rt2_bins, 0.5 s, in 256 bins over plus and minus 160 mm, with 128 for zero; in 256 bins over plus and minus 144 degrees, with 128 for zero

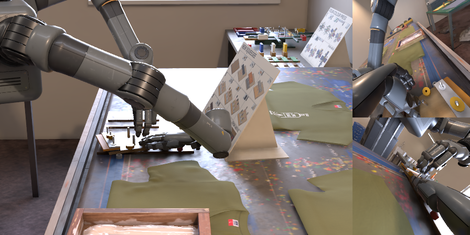R 480 -103 -23, -17 26 -95, -54 78 32, 28, tips 58 103 74, 33 143 96, 6 153 102, -22 144 97. L 409 -55 77, -10 1 -99, 6 100 0, 27, tips 17 -25 124, 26 -69 125, 6 -68 124, -13 -40 67. Base. Camera -84 -1615 657, 35 88 -32, 93 -37 0

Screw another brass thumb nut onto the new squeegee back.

0 128 128 128 128 128 128 182 128 128 128 128 128 128 128 129 127 128 128 128 110 130 111 128 128 128 181 128 128 128 128 128 128 128 128 128 128 128 128 128 128 128
